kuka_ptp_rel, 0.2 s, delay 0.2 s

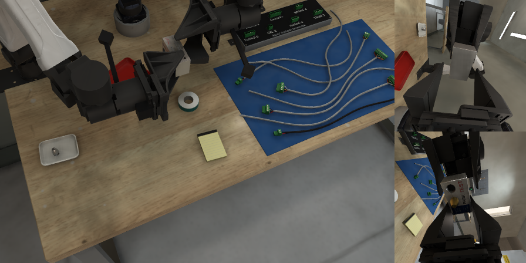R joints 20 11 126 -40 20 86, 352 -9 1015, 1 100 -4, 4 4 100, 40. L joints 28 -8 150 -53 28 -87, 327 7 1016, -1 -100 2, 3 2 100, 70. Camera 777 -190 1540, -44 25 -86, 42 91 4

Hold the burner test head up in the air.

R: GRIP(29.7)
L: PTP_REL {A1 0.20, A2 0.66, A3 -0.11, A4 -0.71, A5 0.25, A6 0.74}
